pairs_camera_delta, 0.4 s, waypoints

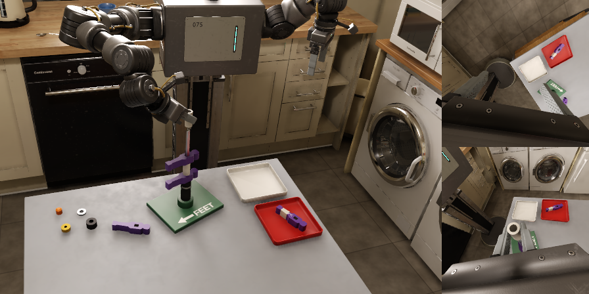R -91 -85 1303, 54 26 80, 65 48 -59, 21. L 308 -265 1468, -7 81 59, -44 50 -74, 110. Camera 1050, 7 -81 -58

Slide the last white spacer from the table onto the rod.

R: position x=-5 y=+46 z=+33 rotation rx=-0.1 ry=+0.1 rz=+0.0 grip=-21 | L: position x=-1 y=+0 z=+0
